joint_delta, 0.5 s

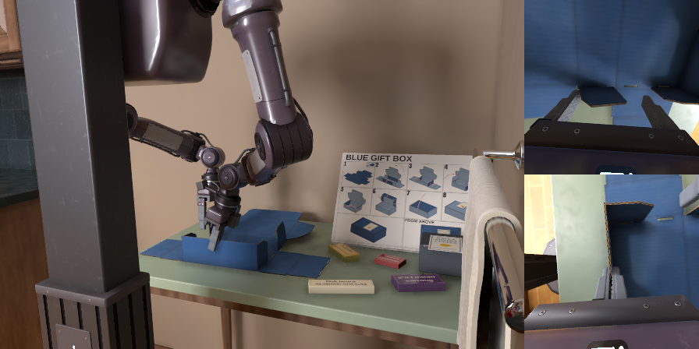R joints 0 15 -38 85 -47 -51 -8, 314 4 839, -1 35 -94, 100 1 0, 3. L joints 30 4 -26 44 -58 -68 -14, 481 107 846, -13 0 -99, -99 -1 13, 101. Torso joints 945. Base. Camera -649 -576 1226, 90 40 -17, 40 -92 -3

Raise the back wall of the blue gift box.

R502498500496504499501497 L452500560593391432583461 B500500500
